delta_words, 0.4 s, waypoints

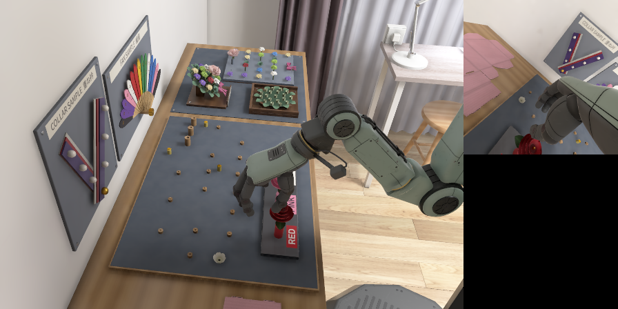R 93 660 635, -3 100 0, -100 -3 -4, 39, tips 19 27 149, 31 85 150, 8 85 150, -13 48 79. Base. Camera 809, 2 63 78, 100 -4 0

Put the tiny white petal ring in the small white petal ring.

R left 83 down 67 near 38 tipaway 0 close 1t500500500i500500500m500500500r500500500 B500500500
